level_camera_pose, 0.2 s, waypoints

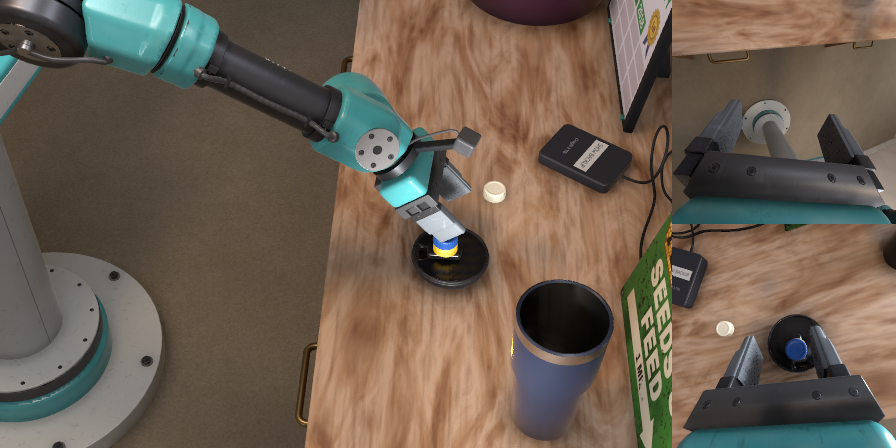R 127 986 910, 64 75 -12, -18 0 -98, 60. L -93 814 1327, 19 91 -37, -36 -29 -89, 94. Camera 1837, -1 74 67, 100 2 0
R532746477564575488482500402060 L477703582519591463464471411094

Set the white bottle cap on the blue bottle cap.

R537746487564576486479500402060
